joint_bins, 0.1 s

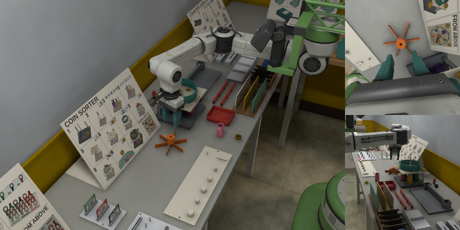R joints -2 93 -92 69 -86 89 -3, 777 372 126, -1 -1 -100, 96 -27 0, 45. Torso joints 332. Base. Camera 228 1434 1098, 36 -70 -62, -89 -45 -1

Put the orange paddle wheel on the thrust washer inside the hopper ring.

126 125 126 127 126 125 128 122 128 128 128 128
